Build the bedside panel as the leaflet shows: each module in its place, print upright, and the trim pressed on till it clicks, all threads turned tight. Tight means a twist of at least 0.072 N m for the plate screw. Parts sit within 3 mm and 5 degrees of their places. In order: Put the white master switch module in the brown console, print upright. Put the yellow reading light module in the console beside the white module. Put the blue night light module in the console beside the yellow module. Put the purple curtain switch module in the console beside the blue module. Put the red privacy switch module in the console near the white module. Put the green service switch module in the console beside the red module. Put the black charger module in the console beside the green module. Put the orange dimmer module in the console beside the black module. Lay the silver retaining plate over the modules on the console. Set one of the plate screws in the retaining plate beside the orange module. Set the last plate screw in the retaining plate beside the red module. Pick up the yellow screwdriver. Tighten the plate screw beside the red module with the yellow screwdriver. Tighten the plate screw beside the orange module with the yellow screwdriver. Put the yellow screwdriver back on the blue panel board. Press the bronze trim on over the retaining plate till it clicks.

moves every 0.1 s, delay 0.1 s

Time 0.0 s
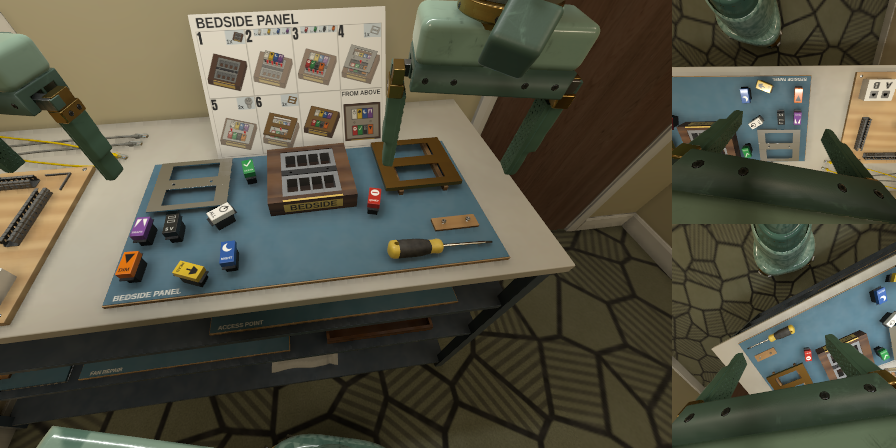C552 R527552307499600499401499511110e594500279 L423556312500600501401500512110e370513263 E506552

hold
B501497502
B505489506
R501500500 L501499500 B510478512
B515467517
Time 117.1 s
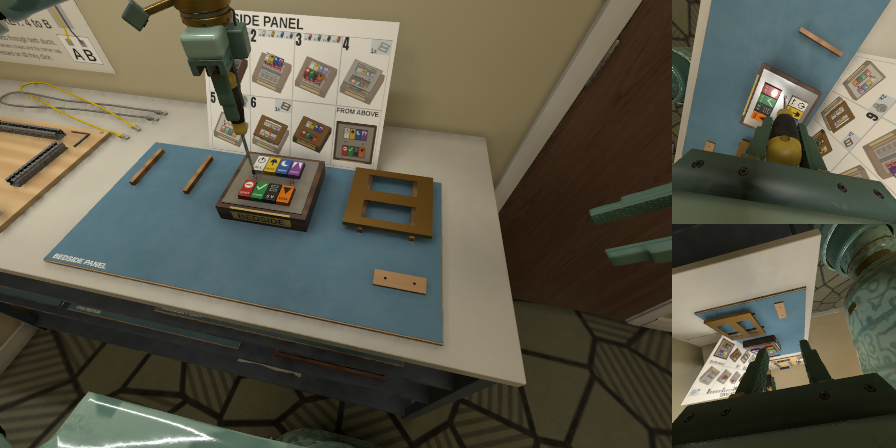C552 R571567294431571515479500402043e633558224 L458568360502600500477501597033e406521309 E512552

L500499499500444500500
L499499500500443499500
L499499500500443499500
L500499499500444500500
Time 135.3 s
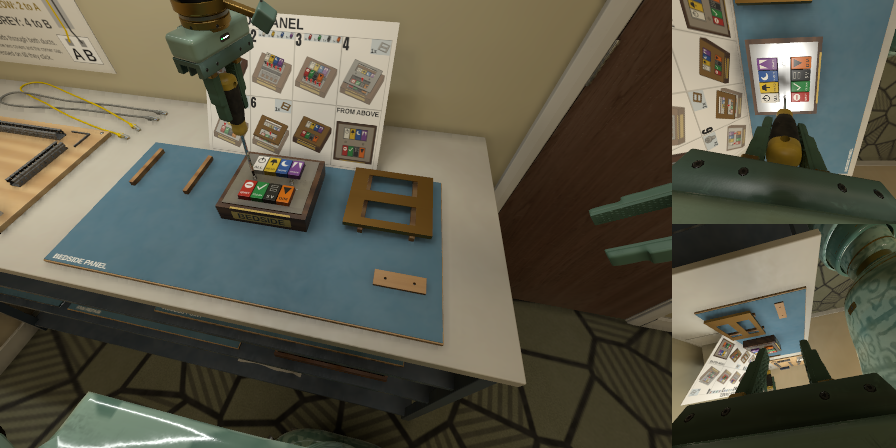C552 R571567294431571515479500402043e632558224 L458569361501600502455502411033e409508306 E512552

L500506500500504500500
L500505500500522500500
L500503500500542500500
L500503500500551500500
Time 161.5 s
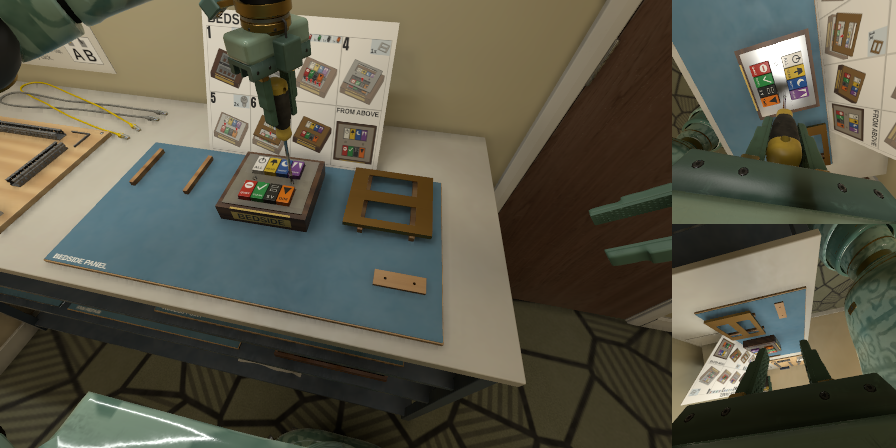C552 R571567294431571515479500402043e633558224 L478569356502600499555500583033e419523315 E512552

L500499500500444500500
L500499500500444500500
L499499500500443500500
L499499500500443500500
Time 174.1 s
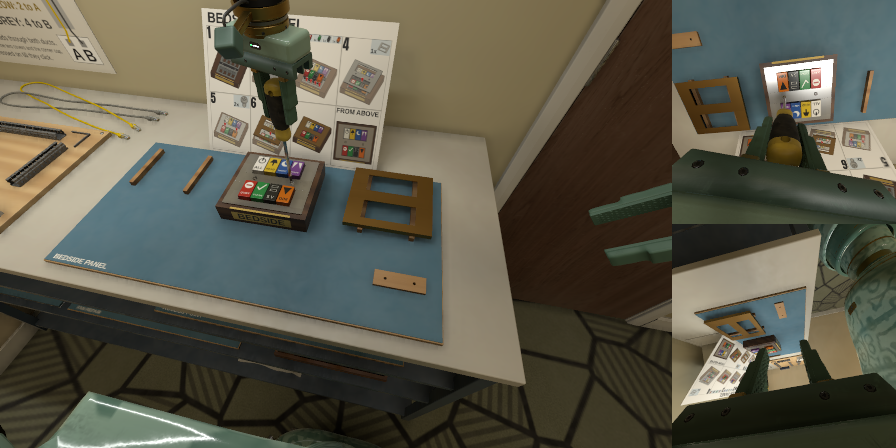C552 R571568295431571515479500402043e632558224 L478569357502600501410501543033e420510311 E512552

L500499500500444500500e503496499
L499499499500444500500e500500500
L499499499501443500500e498502500
L499500499501446500500
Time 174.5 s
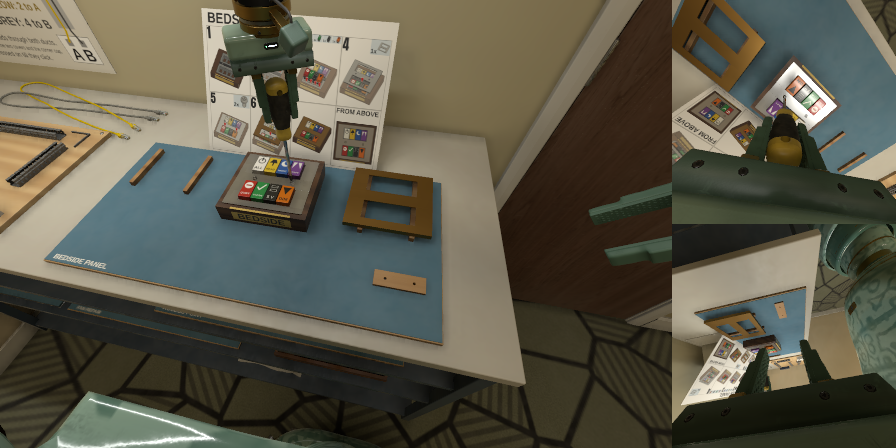C552 R571568295431571515479500402043e632558224 L478569357500600502413501451033e421508310 E512552

L500500499500467500500
hold
L500498499500498499500
L499499500
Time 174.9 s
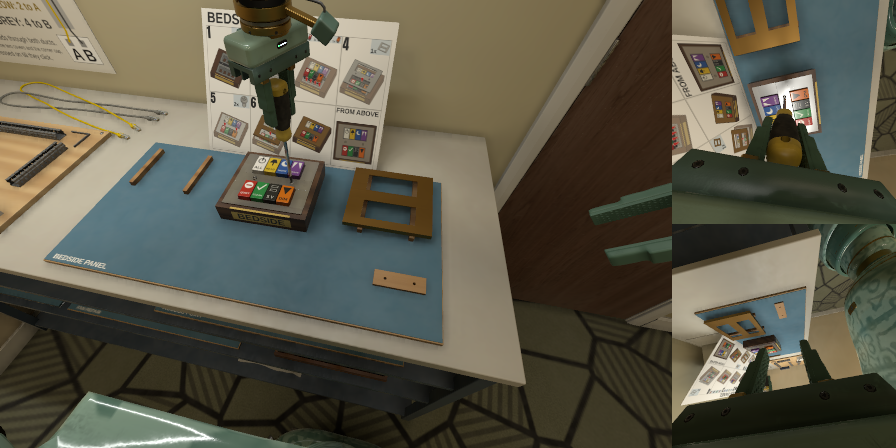C552 R571568295431571515479500402043e632558224 L478569356500600502439501420033e422506309 E512552

L499499500500500500500
hold
L500500500
L499501500
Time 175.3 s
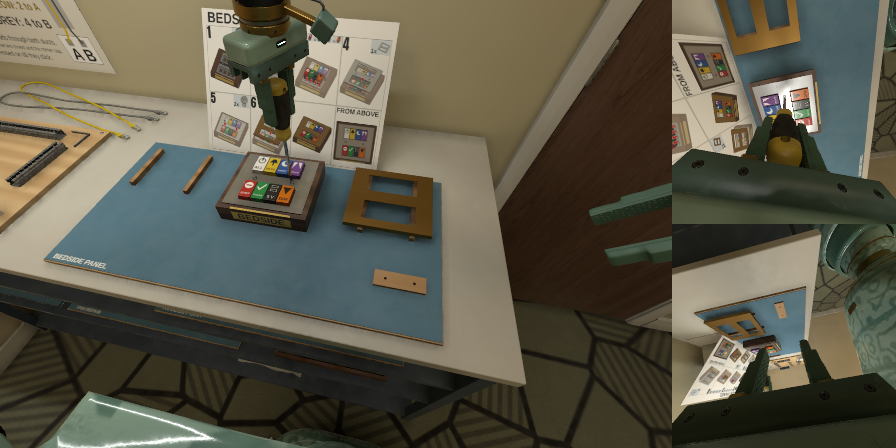C552 R571568294431571515479500402043e632558224 L477569356500600502440501420033e422506309 E512552

L499504500
L499507499500504500500
L500505499500522500500
L500503500500542501500
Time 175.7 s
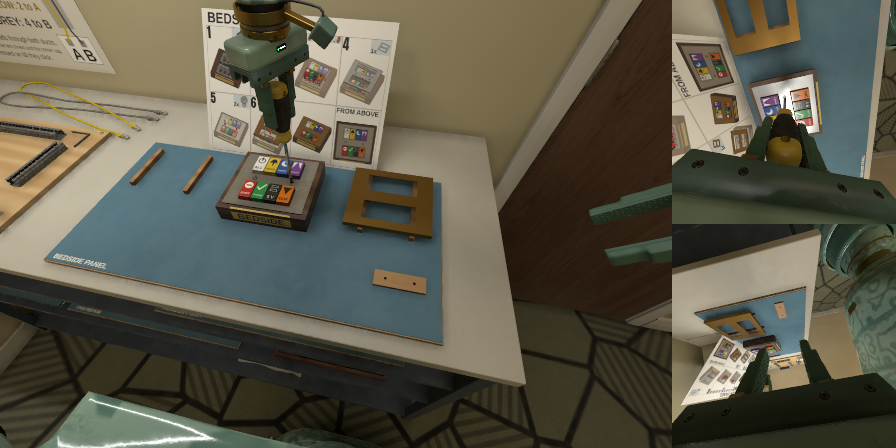C552 R571568295431571515479500402043e632558224 L477571357500600502435502424033e421508310 E512552

L500503500500551501500
L500503500500553500500
L499503500500553500500
L500503500500553500500
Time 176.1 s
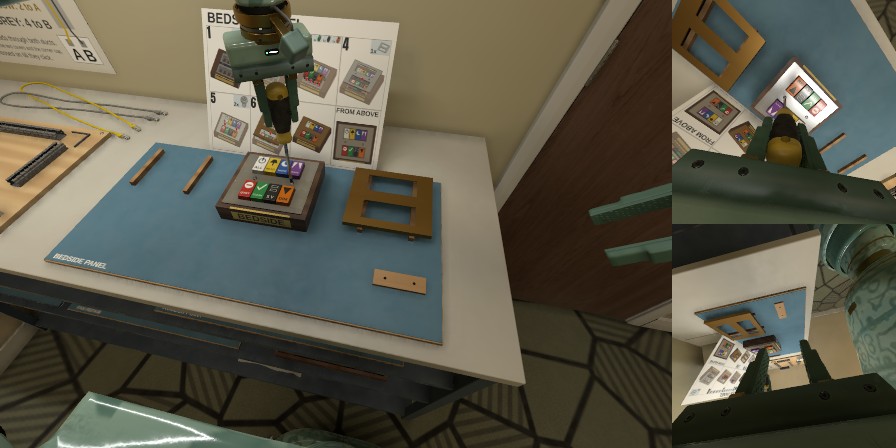C552 R571568295431571515479500402043e632558225 L478570357501600502401502489033e418515312 E512552

L500503500500554501500
L500503500500554501500
L500503500500554500500
L500503499500554500500
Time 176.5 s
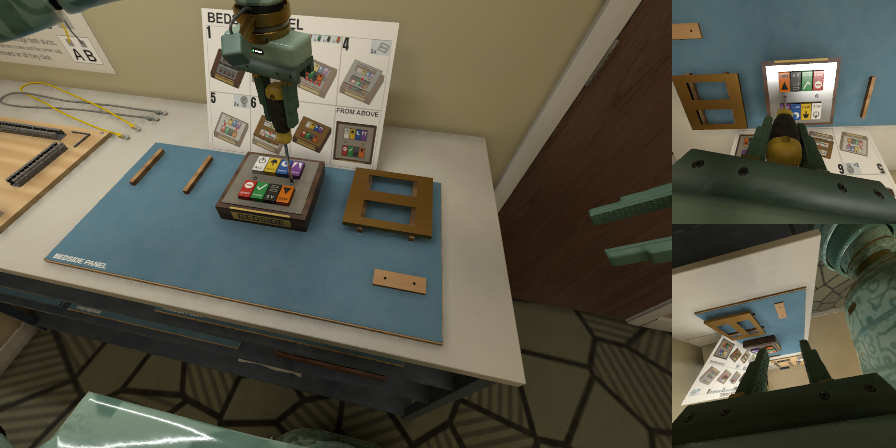C552 R571568295431571515478500402043e632558225 L478570357502600501417501555033e418520314 E512552

L500503499500553500500
L500503499500553500500
L500503499500554500500
L500503499500554500500
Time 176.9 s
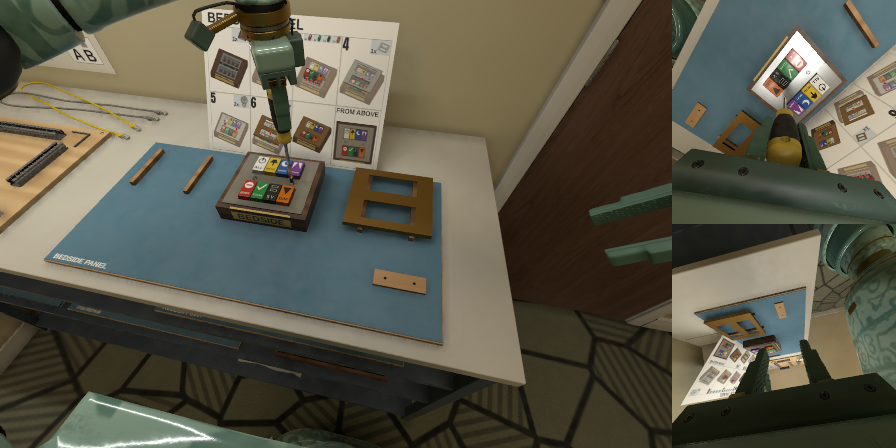C552 R571568295431571515479500402043e632558225 L478570357503600500491501600033e418528315 E512552

L500503499500553500500
L500503499500553500500
L500503499500554500500
L500503499500550500500
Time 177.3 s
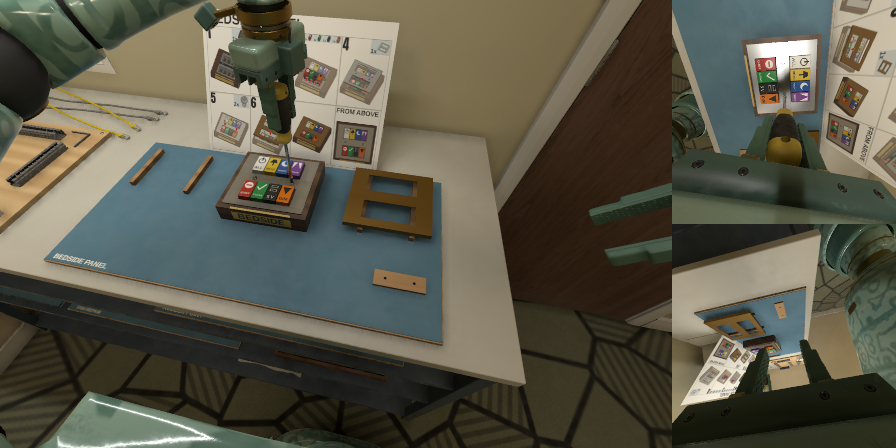C552 R571568295431571515479500402043e632558225 L478570356501600499564500577033e420534316 E512552

L500503499500532500500
hold
hold
hold
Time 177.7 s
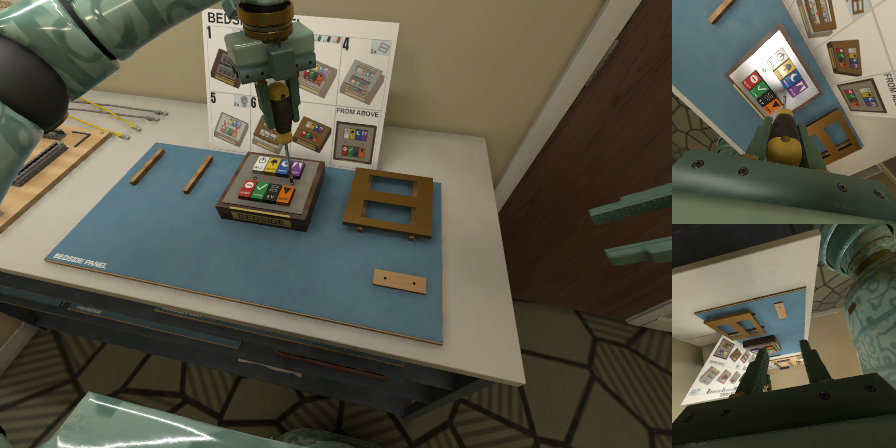C552 R571567295431571515479500402043e632558225 L478571356500600499588500547033e421536317 E512552

L500503500500514500500
L500503499500528500500
L500503499500533500500
L500503499500530499500
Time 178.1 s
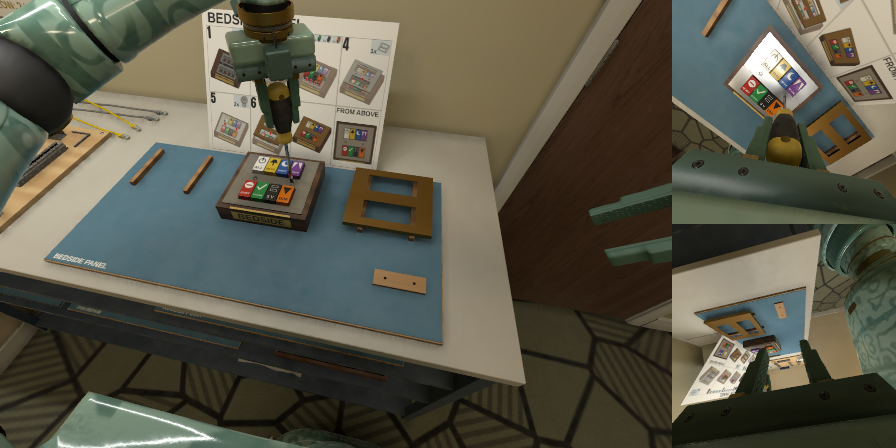C552 R571568295431571515479500402043e632558225 L478571356500600499596501529033e421537317 E512552

L500503500500519499500e500504500
hold
L500503500500502500500
hold
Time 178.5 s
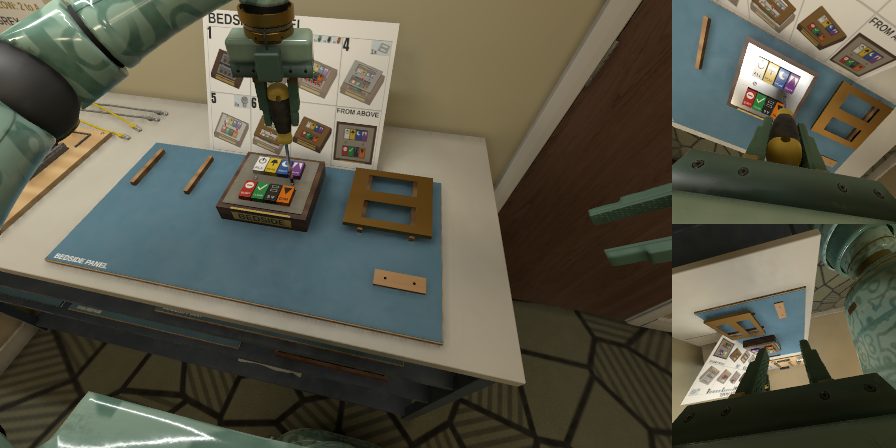C552 R571568295431571516478500402043e633558225 L478571356500600499600500500033e421538317 E512552

L500503500500502500500
L500503499500513500500
L500503499500526500500e500504500
L500503500499532500500
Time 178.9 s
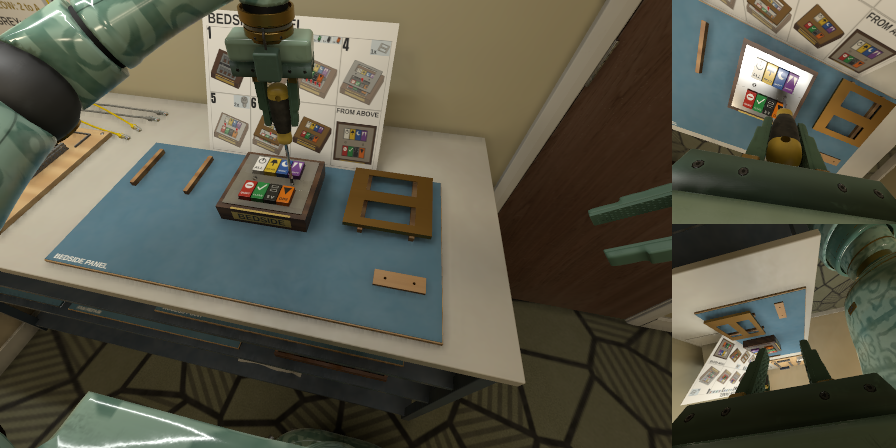C552 R571568295431571515479500402043e632558225 L478571356499600499600501492033e422539317 E512552

L500503500499531499500e499502500
L500503499500520499500
L500503499
hold
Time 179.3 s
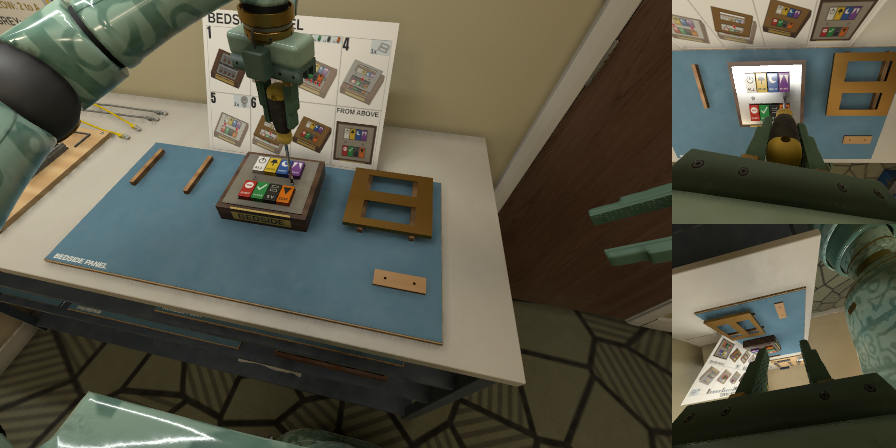C552 R571568295431571515479500402043e633558225 L477571356499600500588501453033e421539317 E512552

L501503500499500500500
hold
hold
L500498499
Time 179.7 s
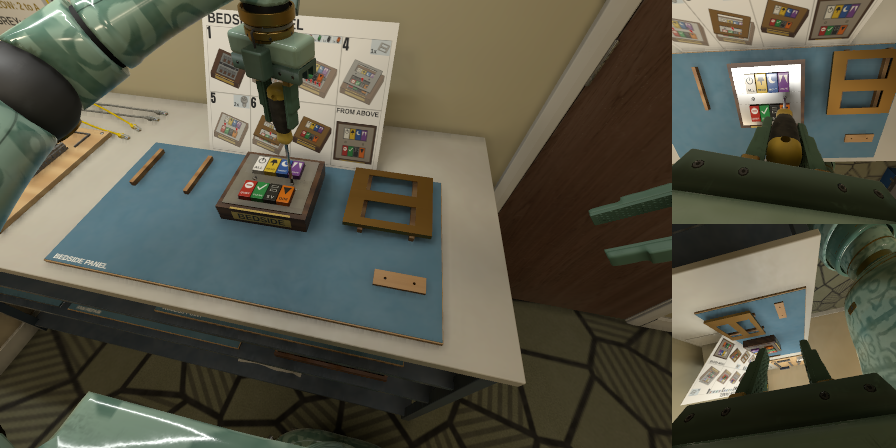C552 R571568295431571515479500402043e632558225 L478571356499600500588501453033e422538317 E512552

L500494499500496499500
L500494499500477499500
L500496499500457500500
L500498500500447500500
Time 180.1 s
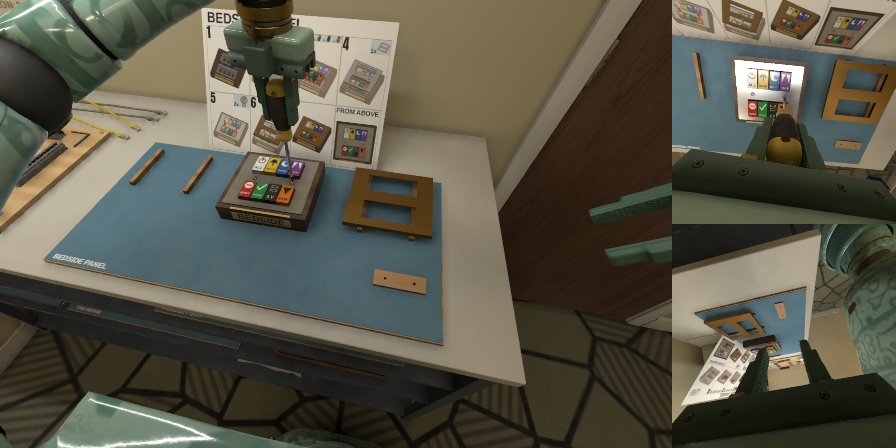C552 R571567295431571515479500402043e633558224 L478569356500600499599500485033e421534317 E512552

L501499500500445500500
L500499500500445500500
L500499500500446500500
L500499500500446500500
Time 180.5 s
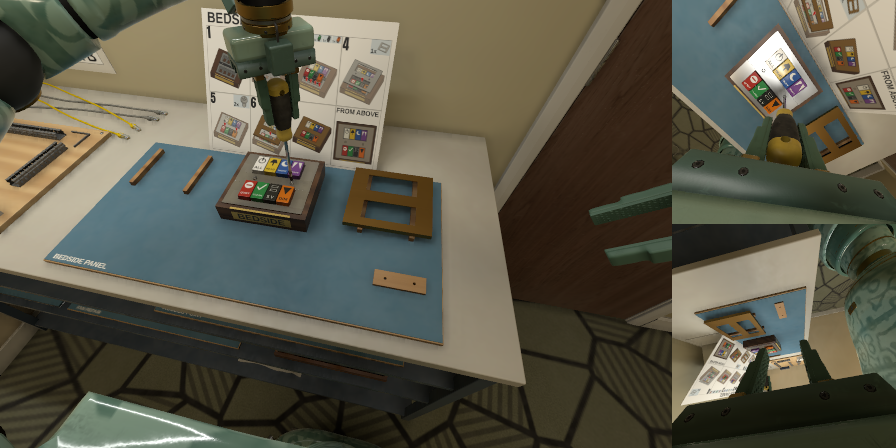C552 R571568294431571515479500402043e632558224 L478569356501600499584500554033e420529316 E512552

L500499500500445500500
L499499500500445500500
L499499500501445500500
L500499500501445500500
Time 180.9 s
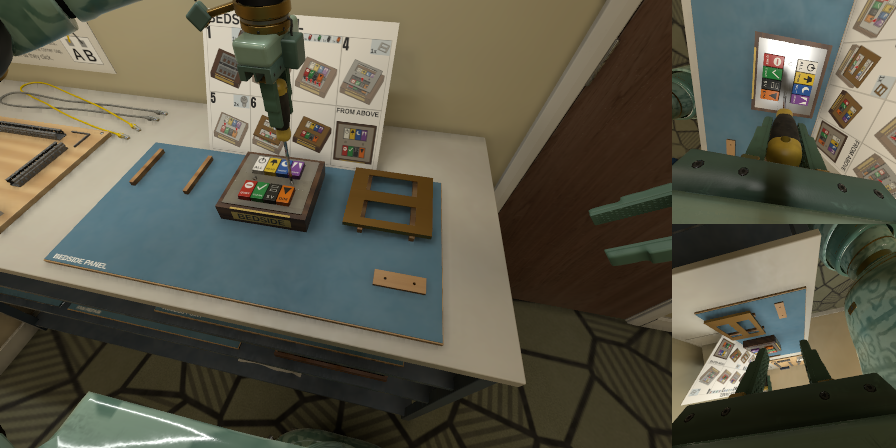C552 R571568295431571515479500402043e632558224 L478569357502600500507500600033e418521314 E512552

L500499500500445500500
L499499500500445499500
L499499500500445499500
L499499500500445500500
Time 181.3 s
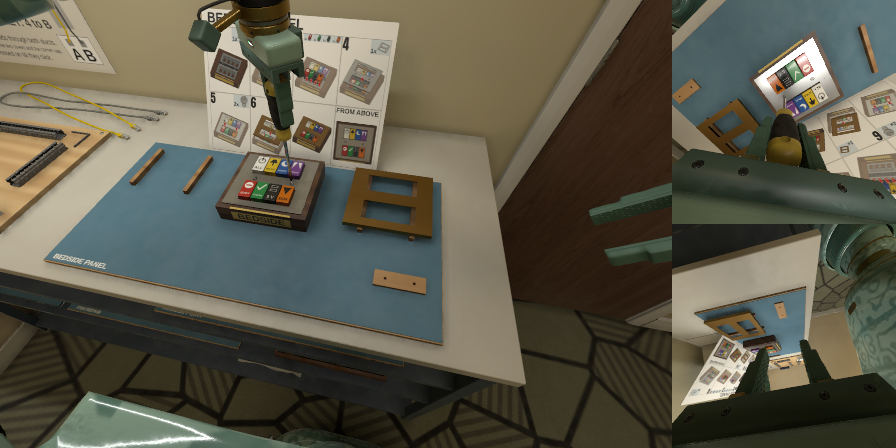C552 R571568295431571515479500402043e632558224 L478569357503600501431501572033e418515312 E512552

L499499500500445500500
L499499500500445500500
L499499499500446500500
L499498499500446500500e503490496
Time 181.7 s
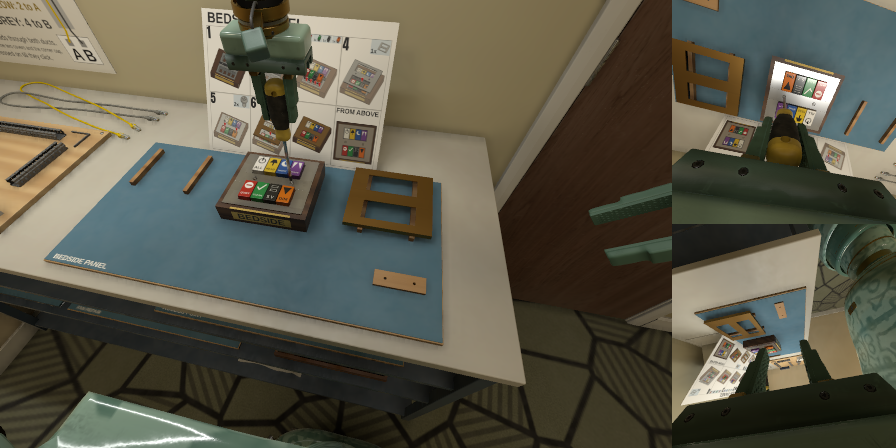C552 R571568295431571515479500402043e632558224 L478569357501600502400501508033e420510311 E512552

L499499499500445500500e501496498
L499500499500445500500e501500500
L500499499501449500500
L500499499501468499500
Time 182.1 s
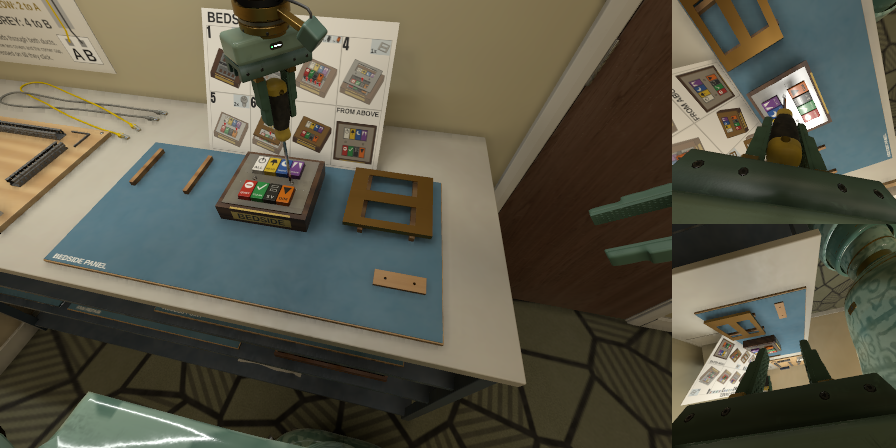C552 R571567294431571515479500402043e633558224 L477569356500600502432501427033e422506309 E512552

hold
L499499499500498500500
hold
hold
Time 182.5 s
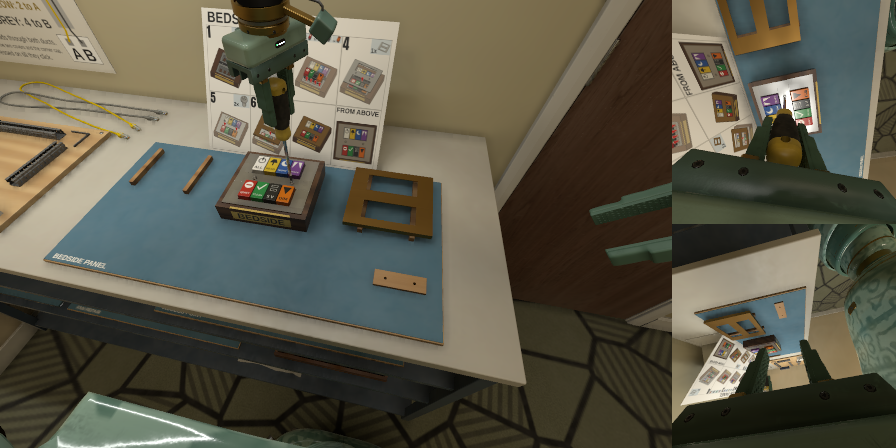C552 R571567294431571515479500402043e633558224 L477569356500600502440502420033e422505309 E512552

L500500499
L500502499
L500505499
L500507499500502500500
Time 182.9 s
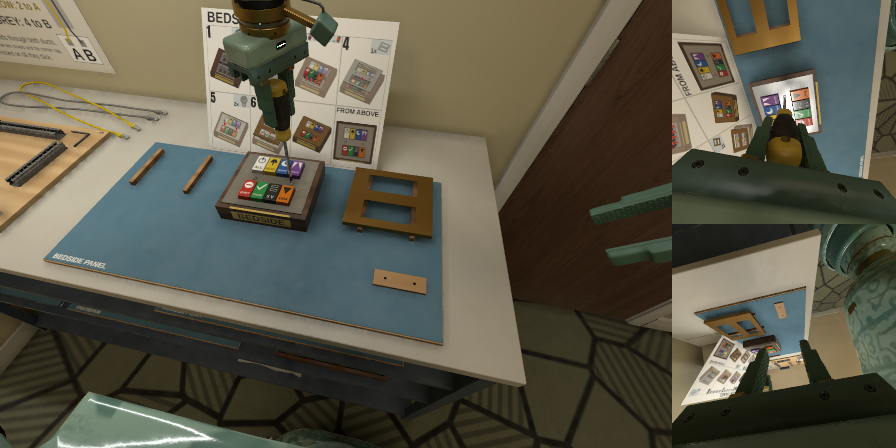C552 R571567294431571515479500402043e633558224 L477570356500600502440502420033e422506309 E512552

L500505499500514500500
L500504500500526500500
L500504501499531500500
L500504501499530500500
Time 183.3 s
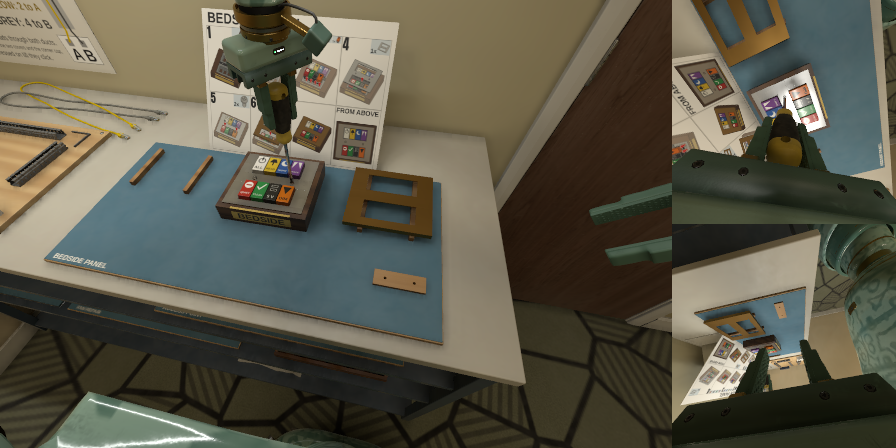C552 R571567294431571515478500402043e633558225 L478570357500600503418502443033e421509311 E512552

L500504500500520500500
hold
hold
hold
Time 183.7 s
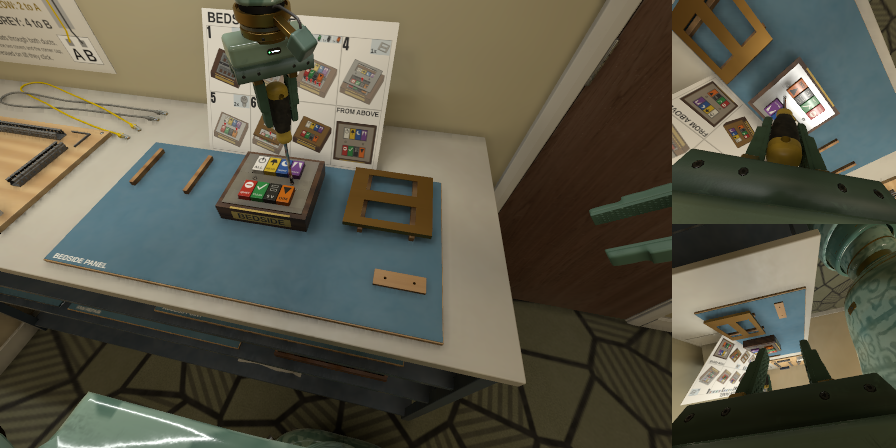C552 R571567294431571515479500402043e632558225 L478570357501600503409502458033e420510311 E512552

L500504500499514500500
L500504500500527500500
L500504499500532500500
L500504500500531500500
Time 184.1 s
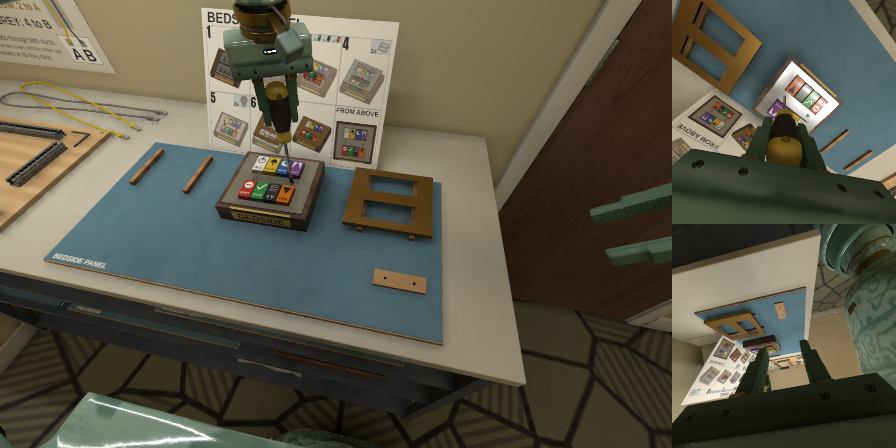C552 R571567294431571515479500402043e632558225 L478570357501600503401502488033e419513312 E512552

L500504500499520500500
hold
hold
L500504499500520500500
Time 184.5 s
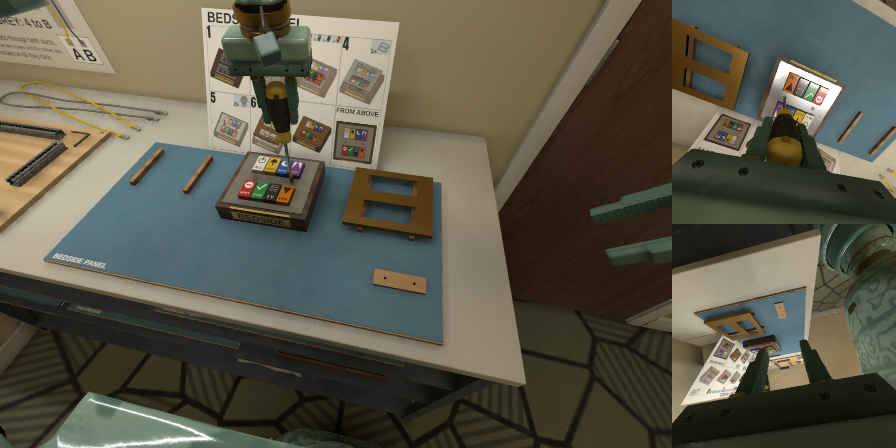C552 R571567294431571515479500402043e632558225 L478570357501600502400501505033e419515312 E512552

L500504499500539500500
L500504500499546500500
L500503500499544500500
L500503499500528500500
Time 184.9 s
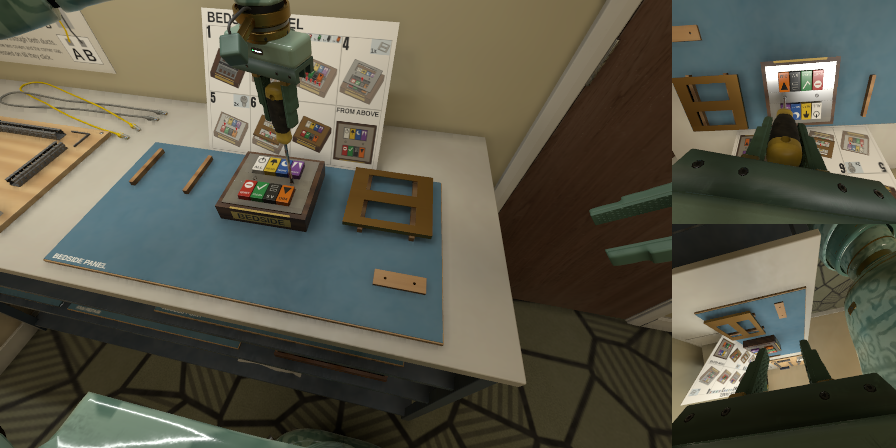C552 R571567294431571515479500402043e632558224 L478570357502600501421501561033e418520313 E512552

L500503499
hold
L500503500499501500500
hold
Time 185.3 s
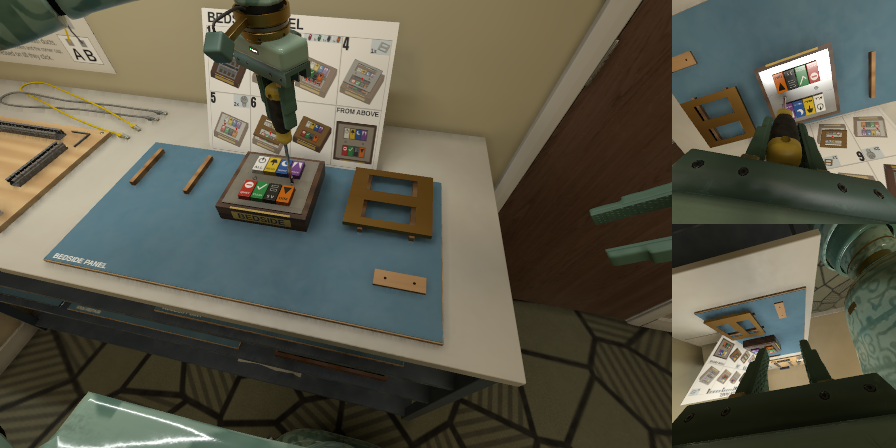C552 R571567294431571515479500402043e633558225 L478570357502600502426501568033e417521314 E512552

hold
L500503499500515500500
L500503499500527500500
L500503499499521500500
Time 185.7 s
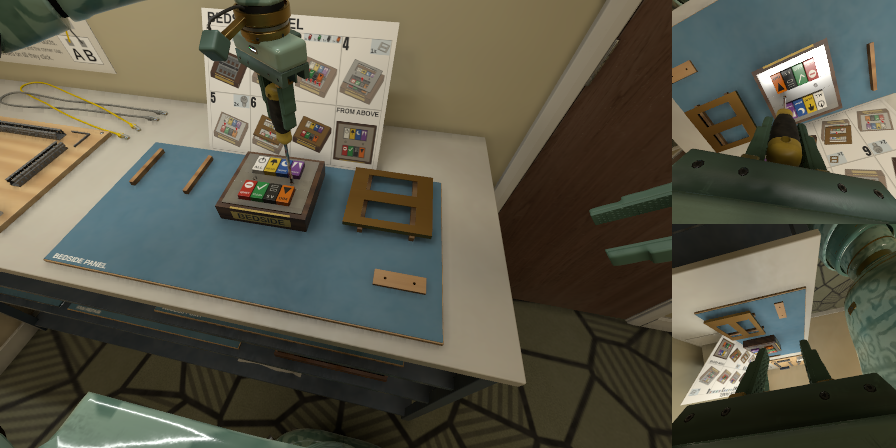C552 R571567294431571515479500402043e632558225 L478570357502600501441500581033e417522314 E512552

hold
hold
hold
L500494500
L501485499
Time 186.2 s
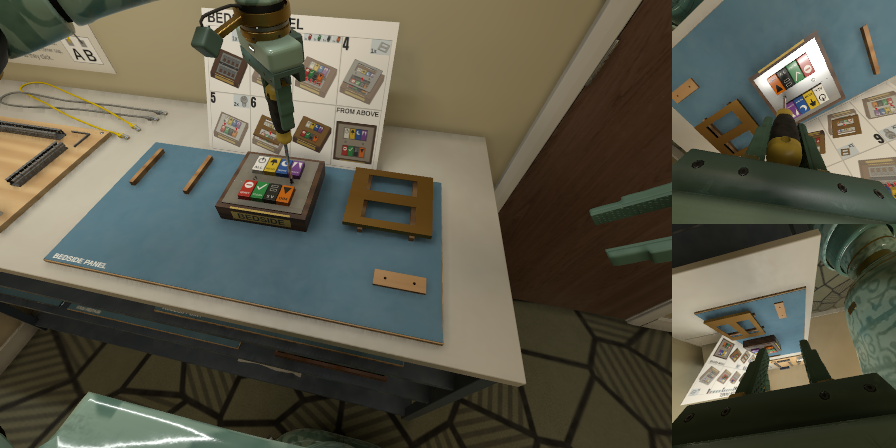C552 R571567294431571515479500402043e632558225 L478570357502600501446501584033e418523314 E512552

L505477494500503498500
L509478488500505496500
L514486482499508493500
L518495478499510490500
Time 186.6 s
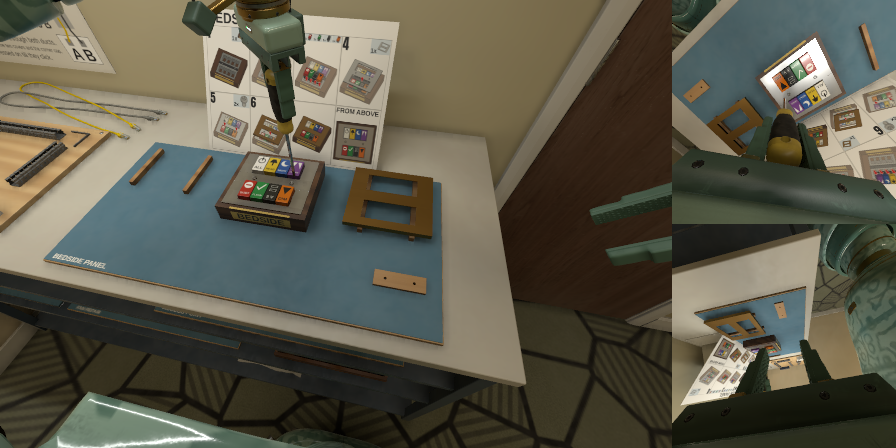C552 R571567294431571515479500402043e632558225 L480563354505600500450502587033e418519313 E512552

L520499476499511489500
L521500475500511489500
L522500474500511489500
L522501474500511489500
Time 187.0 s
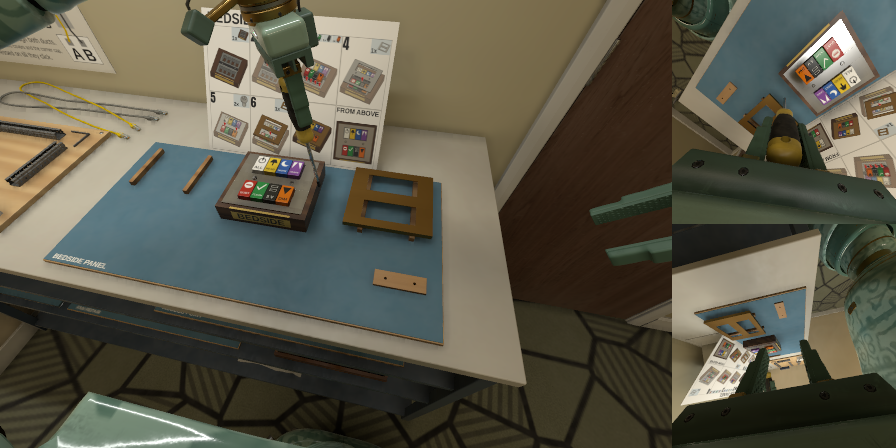C552 R571567294431571515479500402043e632558224 L489562343522598497468510594033e413524313 E512552

L521501475501511489500
R498499500 L521501475501510488500
R489497502 L521502474501510488500
R479495505500500500503 L521503474502511489500
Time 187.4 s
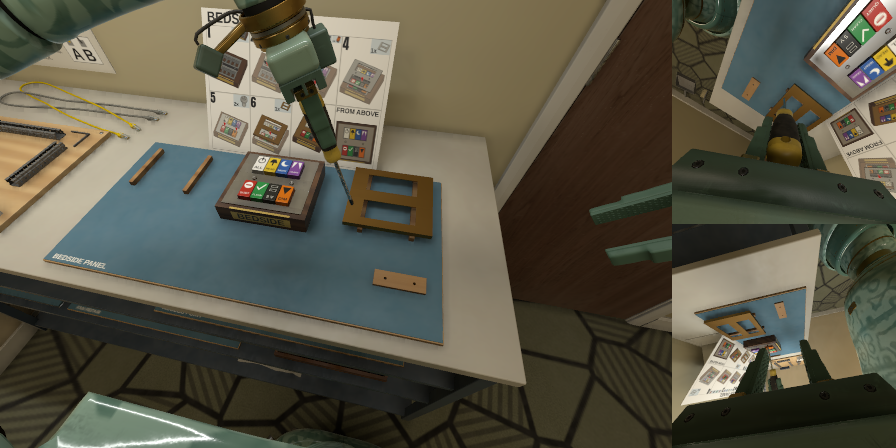C552 R570567295431571515478500402043e632559226 L499563332537593494485512598033e411530313 E512552

R468493509 L521503475503510489500
R459491511 L522503475503510488500
R454489512 L522504475503510488500
R453489512 L522505474503510488500
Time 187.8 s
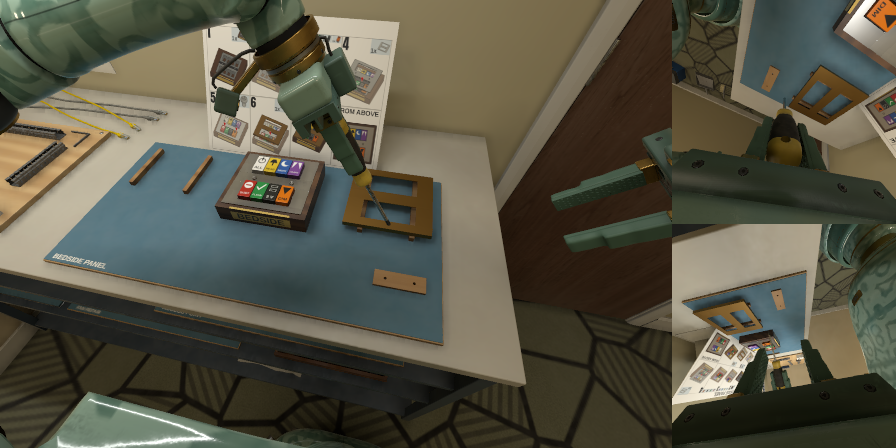C552 R555564299431571515479500402046e626563242 L508564321551585491502509600033e411537314 E512552

R455492512 L522505474504509488500
R458496511 L521505475504508489500
R464505509 L518504479504507491500
R471513507 L514503485503505493500
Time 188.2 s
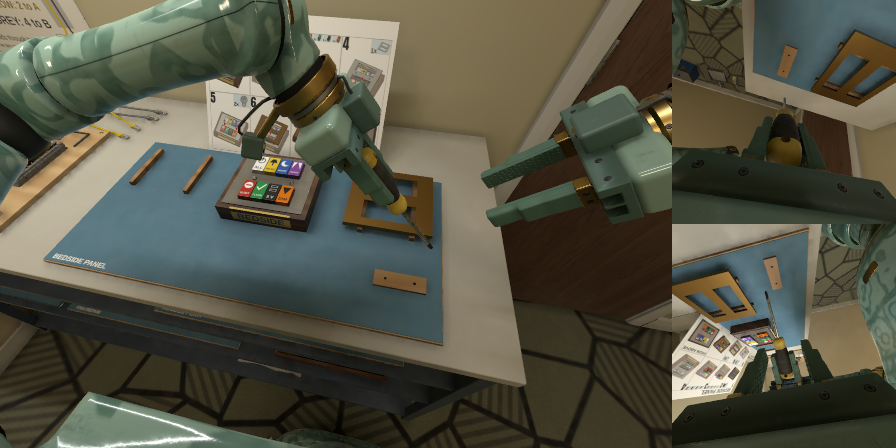C552 R536561304431571515479500402046e617565258 L517567310563577488516502599033e413545314 E512552

R477518505 L507501491502503496500
R480518503
R482517503
R484516503 L500500500
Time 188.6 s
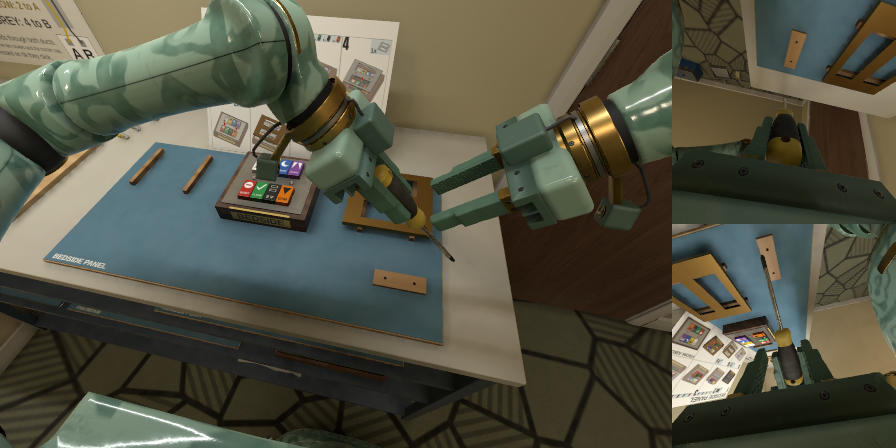C552 R527568306431571515479500402046e613568261 L520567307567574488520498598033e414547314 E512552

R486514503
R488512502
R493507501
hold
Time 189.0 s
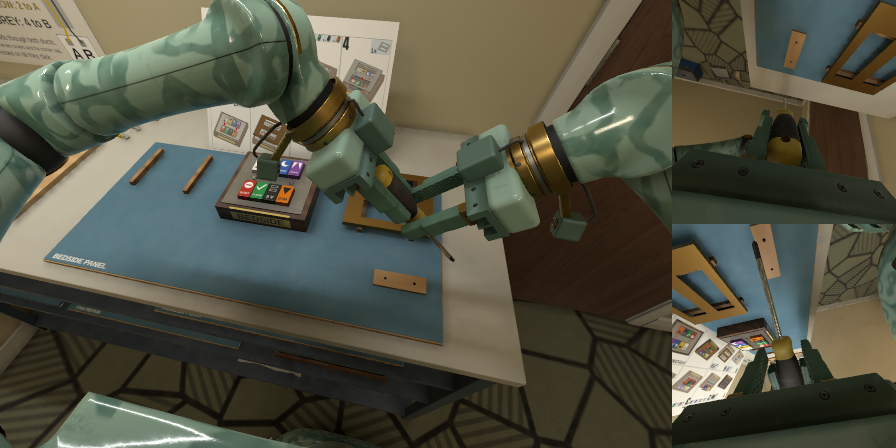C552 R521575308431571515478500402046e609572263 L520567307566574488520498598033e414547314 E512552

R500500499
R500500499500499500471
hold
hold
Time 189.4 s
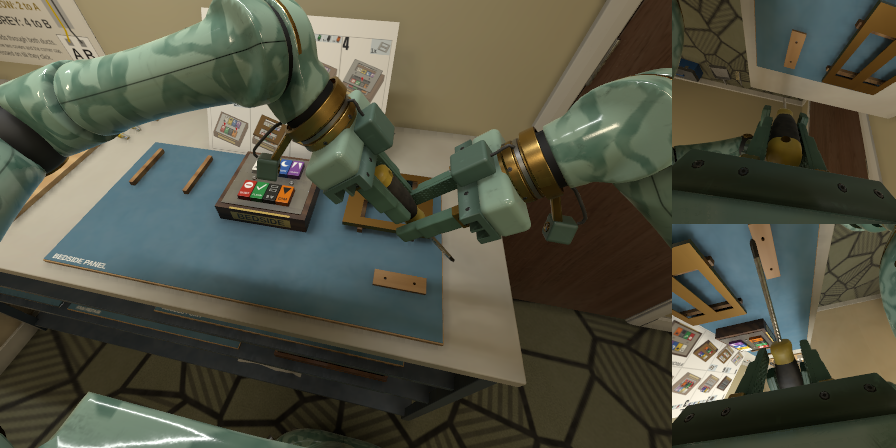C552 R520575308431571515479500402027e609573263 L520567307567574488520498598033e414547314 E512552

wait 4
R500499499
hold
hold
R500499499 L500499499500500500520
hold
hold
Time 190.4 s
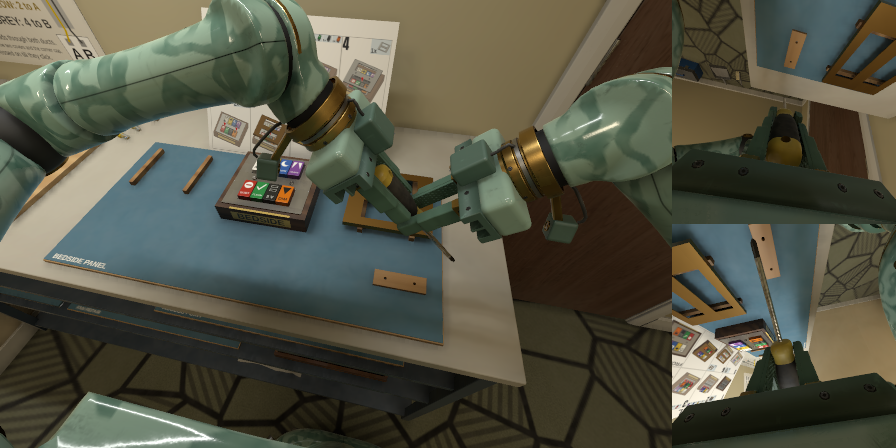C552 R520575308431571515479500402026e609573263 L520567307567574488520498598049e414547314 E512552

hold
L496496500
L489489502
L481479503
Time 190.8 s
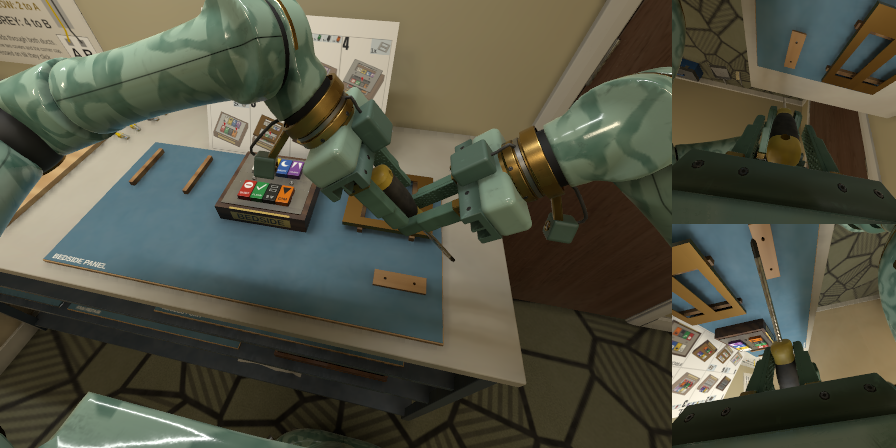C552 R520575308431571515479500402026e609573263 L518565308567574488520498598053e412546314 E512552

L475472504
L469471505
L464475506
R497504497499501495500 L459486505
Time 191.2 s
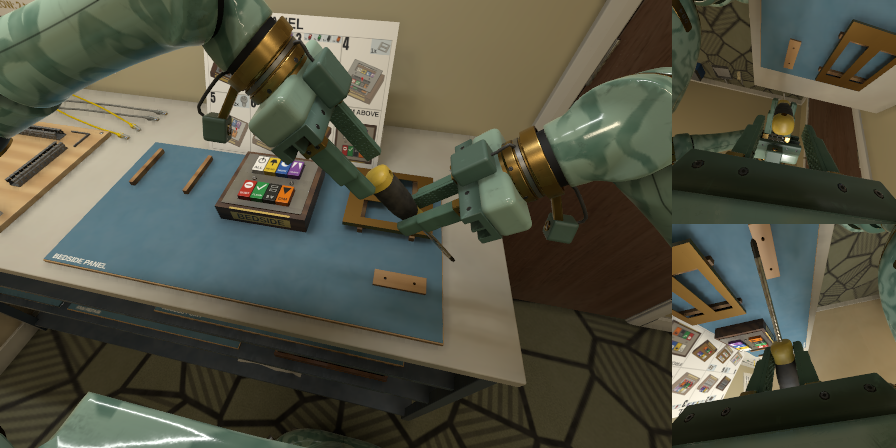C552 R520575308431570515479500402026e609573263 L505554310567574488520498598053e401540309 E512552

R491513493497501487500 L454498505
R485522489495500479500 L451507504499500500500
R482527486494500474500 L451511504
R483530485494501471500 L452512505
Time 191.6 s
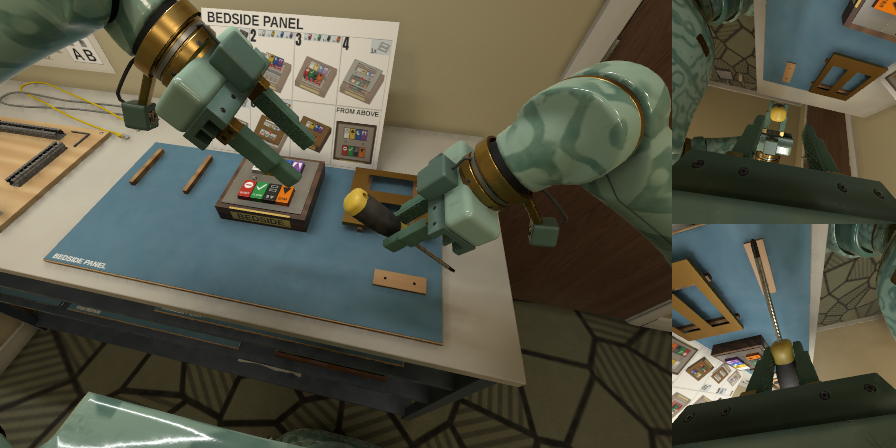C552 R516582304448585510479499402026e605568270 L488555312567573488519498598053e389541300 E512552

R484530484494502470500 L452512504
R485531485495501473500 L452511504
R487531488496501477500 L452511504
R491532491497501484500 L454511504
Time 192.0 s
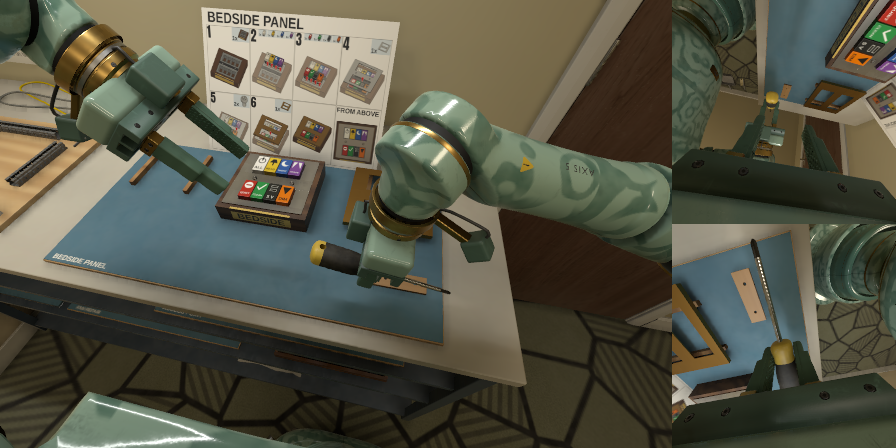C552 R508598298491600502477500403026e584555287 L464560315567573488520499598053e372542280 E512552

R495533495498500491500 L456511504
R498532497 L463509503
R500529499500500499500 L471506502
R500524499 L483503501
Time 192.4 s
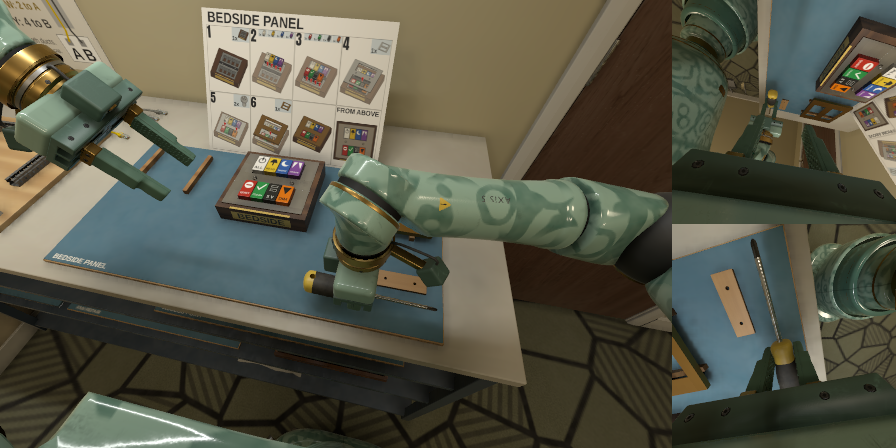C552 R506612296500600500477500403026e578561287 L448564316567573488520498598053e366539268 E512552

R499517500 L493502500
R500510500 L499501500
hold
hold
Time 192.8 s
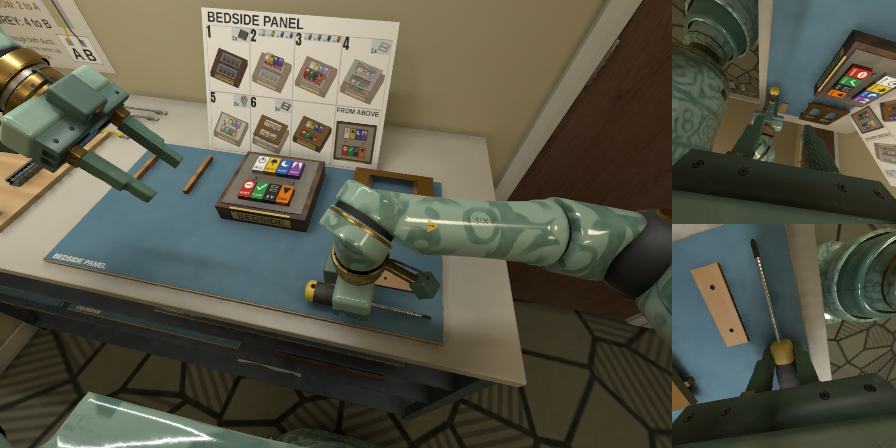C552 R506618296500600500477500403026e578564286 L446565317567574488520499598053e365539267 E512552

hold
hold
R500499499500500500518 L510504504501500503500
R500497499 L522509509501500506500
R501488500 L533514513502501509500
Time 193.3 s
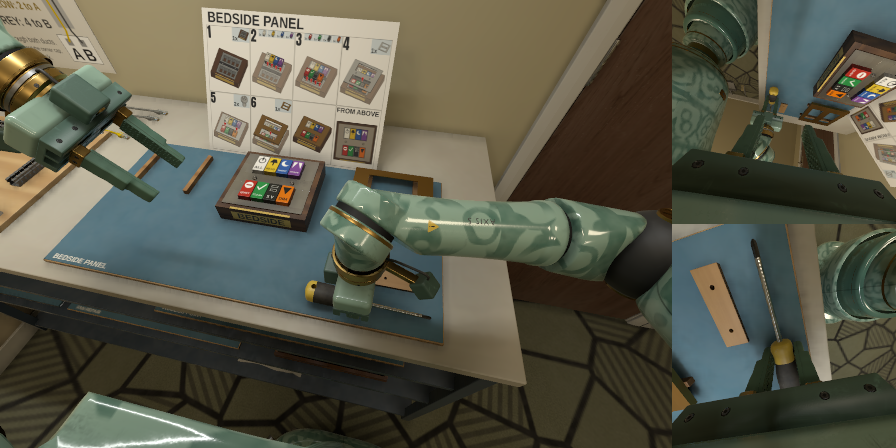C552 R506617296500600500476500403044e578564286 L449566318564576488520499598053e368541273 E512552

R502477500 L539518516503501512497e527511547
R509470498 L543520517503500513500
R520468496 L544519517503500514500
R535474495 L545520518504500514500
